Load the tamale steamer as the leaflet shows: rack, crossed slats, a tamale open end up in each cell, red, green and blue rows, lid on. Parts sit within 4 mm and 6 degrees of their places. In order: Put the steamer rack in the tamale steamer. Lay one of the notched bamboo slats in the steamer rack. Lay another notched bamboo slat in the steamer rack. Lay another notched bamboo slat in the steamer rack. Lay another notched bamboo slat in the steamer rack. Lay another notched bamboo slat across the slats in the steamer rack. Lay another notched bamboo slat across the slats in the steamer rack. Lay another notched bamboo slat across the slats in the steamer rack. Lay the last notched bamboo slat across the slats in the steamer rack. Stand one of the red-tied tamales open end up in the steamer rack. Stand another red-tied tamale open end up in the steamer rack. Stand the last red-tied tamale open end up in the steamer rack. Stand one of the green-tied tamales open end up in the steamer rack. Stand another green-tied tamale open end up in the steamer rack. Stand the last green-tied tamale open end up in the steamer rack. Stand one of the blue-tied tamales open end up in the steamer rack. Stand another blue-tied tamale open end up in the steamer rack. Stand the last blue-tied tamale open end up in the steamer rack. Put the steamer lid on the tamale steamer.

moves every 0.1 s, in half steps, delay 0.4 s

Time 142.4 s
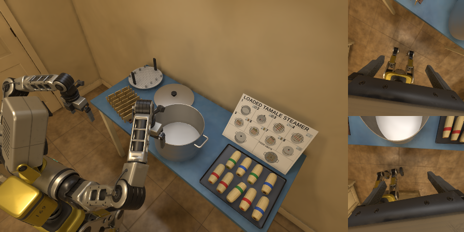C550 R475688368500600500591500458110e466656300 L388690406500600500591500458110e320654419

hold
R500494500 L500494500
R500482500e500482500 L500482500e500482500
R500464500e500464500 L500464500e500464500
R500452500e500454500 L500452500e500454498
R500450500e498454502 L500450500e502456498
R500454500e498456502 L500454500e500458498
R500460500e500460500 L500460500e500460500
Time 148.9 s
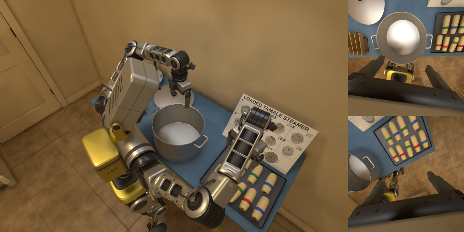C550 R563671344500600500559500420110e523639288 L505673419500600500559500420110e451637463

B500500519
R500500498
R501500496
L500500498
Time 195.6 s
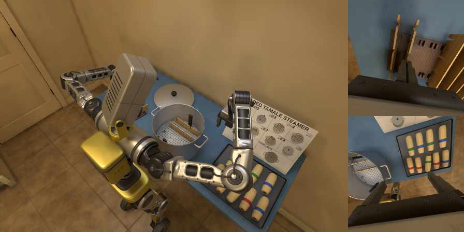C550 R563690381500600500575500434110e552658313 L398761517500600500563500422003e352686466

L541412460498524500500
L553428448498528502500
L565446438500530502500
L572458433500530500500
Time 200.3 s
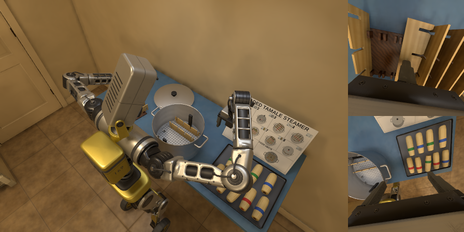C550 R563690381500600500575500434110e552658313 L409769505500600500559500419000e354686467

L485506516
L490506512
hold
L495506503
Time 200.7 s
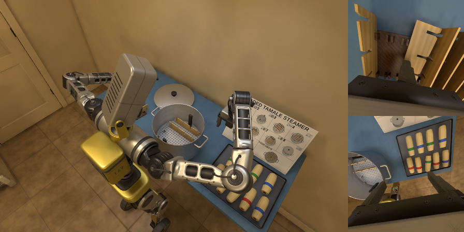C550 R563690381500600501575501434110e552658313 L406769509500600500559500419000e354686467

hold
hold
L492480497500502500500
L488460490498504500540
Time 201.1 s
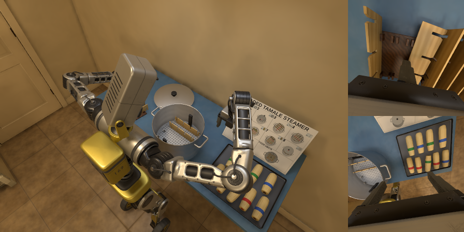C550 R563691381500600501575501434110e552658313 L405769511500600499559499419000e354686467

L478462476496504497540
L466480462496504497540
L457492454494506497535
L457498454492506497500
L459502455492506497500
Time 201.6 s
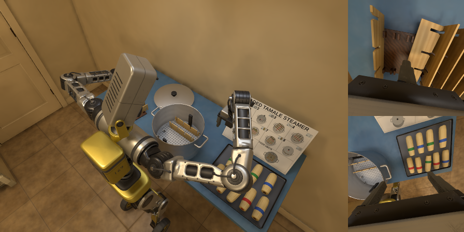C550 R563690381500600500575500434110e552658313 L402763508501600498558498418028e350686463

L465506457494506497500
L479510468
L495512483
hold
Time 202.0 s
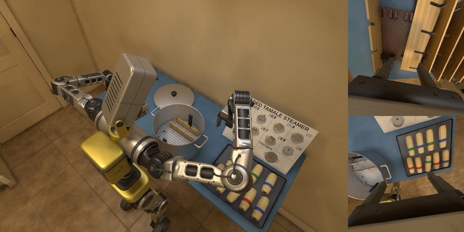C550 R563690381500600500575500434110e552658313 L394762500503600494554493416063e344686456

L502502498
L500500500
hold
hold
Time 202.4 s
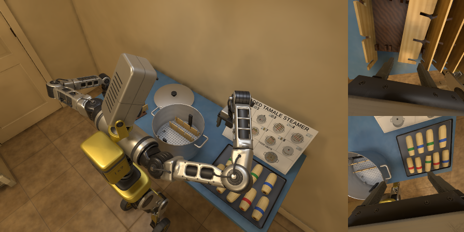C550 R563690381500600500575500434110e552658313 L390764494504600492553491415063e340685450

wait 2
L503508496498500500500e500506498
L503516494498498500500
L503520496
L501520496
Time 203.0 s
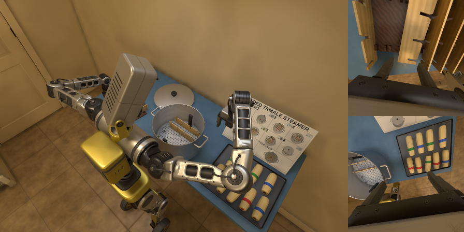C550 R563690381500600500575500434110e552658313 L390764494504600492553491415063e340685450

L500516498
L500514500
L500512498
L502512498
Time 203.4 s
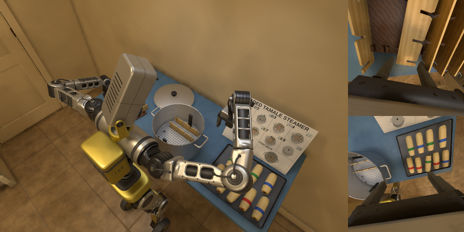C550 R563690381500600500575500434110e552658313 L391767493504600491553491416063e340686451

hold
hold
hold
L498500500500500500460
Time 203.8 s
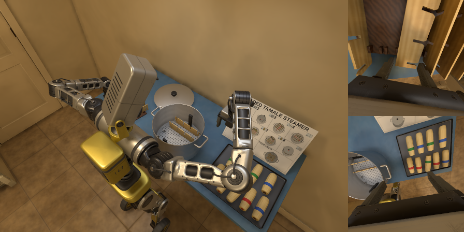C550 R563690381500600500575500434110e552658313 L391770493504600491553491416063e341686452

L500500500500500500460
L500500500500500500460
L500500500500500500490
L500500500500500500490
L500500500500500500490
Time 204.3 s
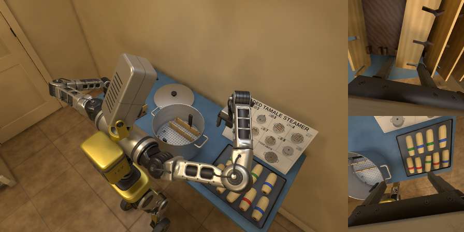C550 R563690381500600500575500434110e552658313 L391771493504600491553491416055e341686452

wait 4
L500498502
L498492502
L495484507
L492476509
L495466507
L500454502
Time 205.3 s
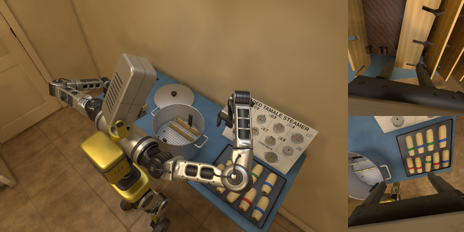C550 R563690381500600500575500434110e552658313 L391770493504600491553491416055e341686452

L512434492496500499500
L526418480492500499500
L547422461484498497500e505504507
L566436444476498496500e514504525
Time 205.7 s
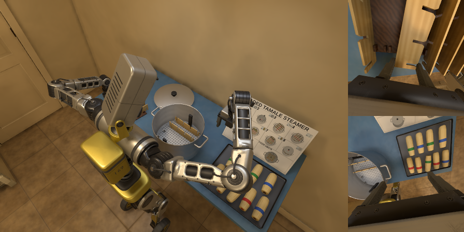C550 R563690381500600500575500434110e552658313 L390766494504600491553491416055e340686450

L577444438473498493500e521502534
L580446436471498493500
L580446434470498495500
L578444436470498495500
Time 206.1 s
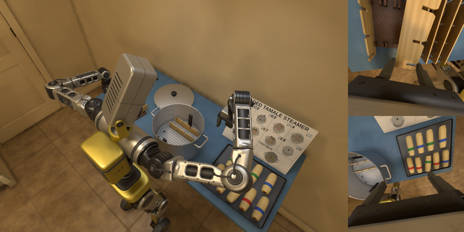C550 R563690381500600500575500434110e552658313 L397748488506598484554483417055e341686451

L578444436470496495500
L578444436470496495500
L580444436472498495500
L579442438472498495500
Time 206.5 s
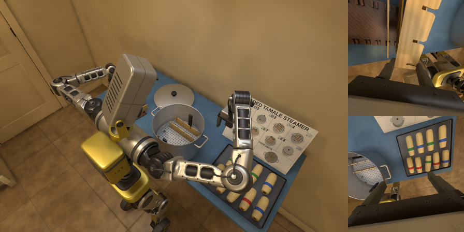C550 R563690381500600500575500434110e552658313 L412738476509594466554467423055e345686457

L577442438470498495500e548486539
L577442438471496493500e553484537
L577442438471496493500e557484536
L579442438470498495500e559486536
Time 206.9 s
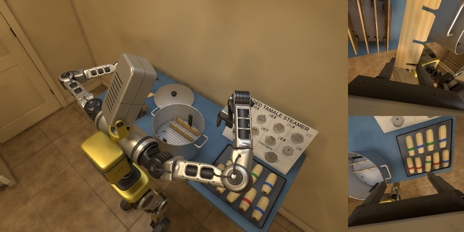C550 R563690381500600500575500434110e552658313 L430724461512583446554448434055e356683469

L579442440470498495500e563484533
L577444440472498495500
L570448445478498496500
L563454454486498498500
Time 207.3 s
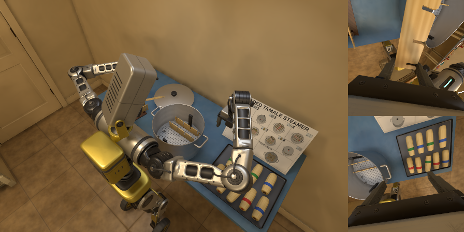C550 R563690381500600500575500434110e552657313 L445713449516571431553436445055e365681475

L542470471492498497500
L521484485
L507494495
hold
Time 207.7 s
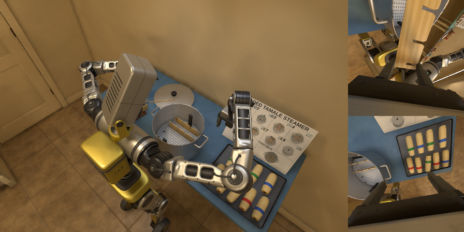C550 R563690381500600500575500434110e552658313 L462700434517555419552425460055e383677483

hold
hold
hold
hold
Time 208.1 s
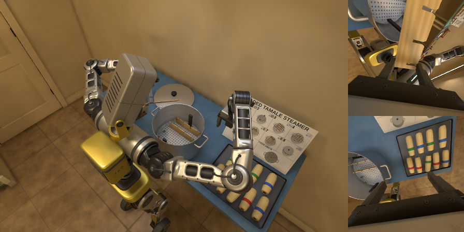C550 R563690381500600500575500434110e552658313 L467696431519553417552423462055e385676484

hold
R470500523503504505460
R437498548507508509460
R416498563512512514460 L500500502
R412496566517516521460e498482522
R409496568520520526470e498482522
R409496568520520528500e500486524
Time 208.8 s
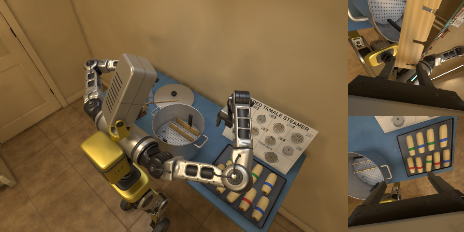C550 R561690383498600501574502433095e552657314 L467697431519554418552423462055e385676484

R409496570518520527500e502488527
R409494570515520529500e501488531
R409492568515518529500e501488533
R409494568517518531500e501490533
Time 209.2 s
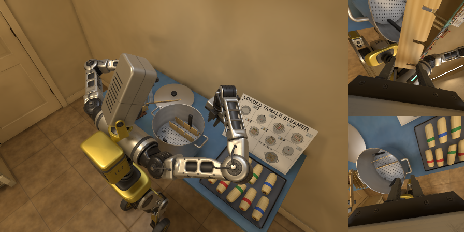C550 R540690399484598515563522425025e553652321 L467696431519553418552423462055e385676484

R409494568515518531500
R409494568515518531500
R409498570513516533500
R416506567513516533500e498492550
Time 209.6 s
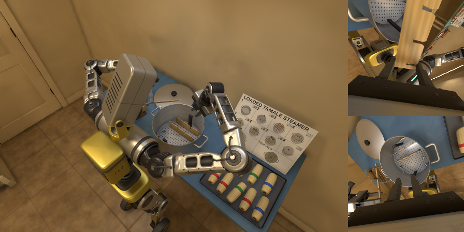C550 R523689411469591527548539421025e553650326 L467697431519553418552423462055e385676484

R429518557510512524500
R446528546508508515500
R467526529505504509500
R485516514
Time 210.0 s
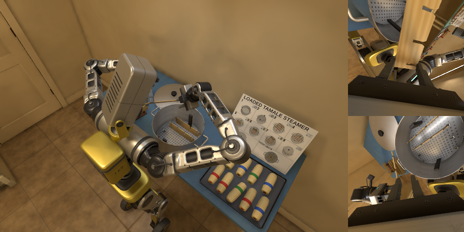C550 R504688426454579540527555421025e553648336 L467697431519554418552423462055e385676484

R495506505
hold
hold
hold
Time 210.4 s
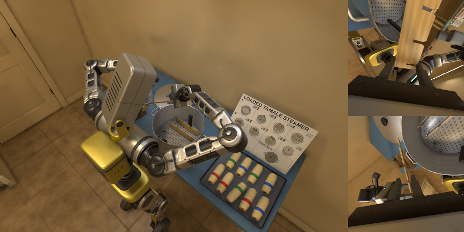C550 R492693436447571547514562423025e552647345 L467697432519553418552423462055e385676484

hold
hold
hold
R497510506
R492518509
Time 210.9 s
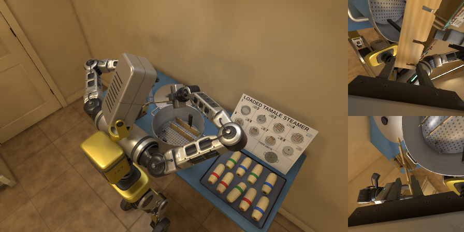C550 R491694437447570547514562423025e552647346 L467697431519553418552423462055e385676484

R488522512
R486520512
R486520512
R488518512
R492512509
hold
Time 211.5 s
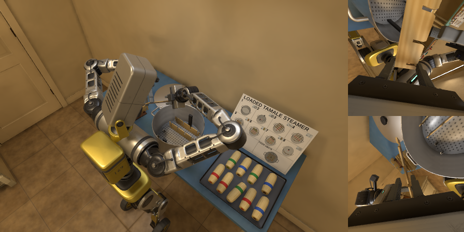C550 R489697439447570547514562423025e552647350 L467697431519553418552423462055e385676484

hold
R500500498500500500474
hold
hold
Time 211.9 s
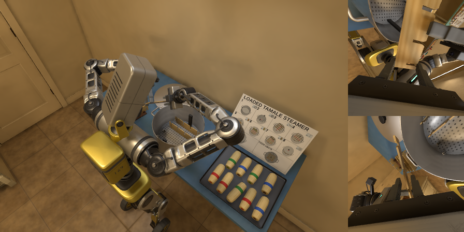C550 R487700441447570547514562423025e551647353 L467697432519553418552423462055e385676484

hold
hold
hold
hold
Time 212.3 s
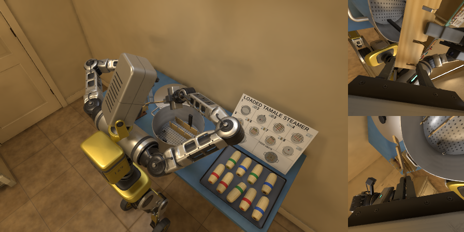C550 R487700441447570547514562423003e551647353 L467697431519553418552423462055e385676484

hold
L500500500500498500518
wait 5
L500500500500500500500
hold
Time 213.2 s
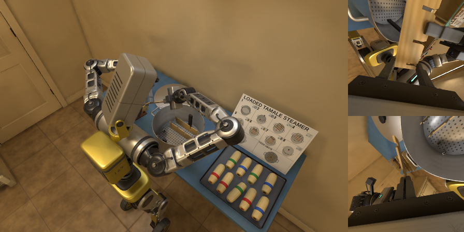C550 R487700441447570547514562423003e551648353 L467697431519553418552423462055e385676484

L495494517
L488484549502500500500
L483486564510500502500
L484498558523500506500e495478495
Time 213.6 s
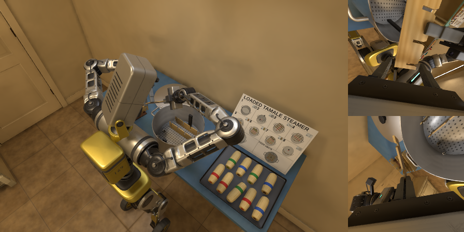C550 R487700441447570547514562423003e551647353 L467697431519553418552423462073e385676484

L488510549533500510500
L489516543535500508500
L487520540535500508500
L487520540535500508500
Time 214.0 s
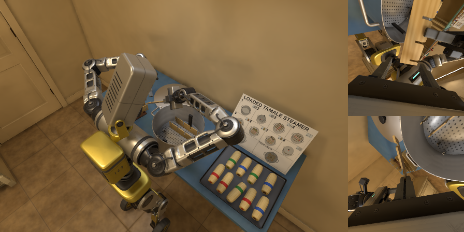C550 R487700441447570547514562423003e551647353 L464694441518558420553426458073e383676483

L487518538533500508500
L487518540533500508500
L487518540535500508500
L487518540535500508500
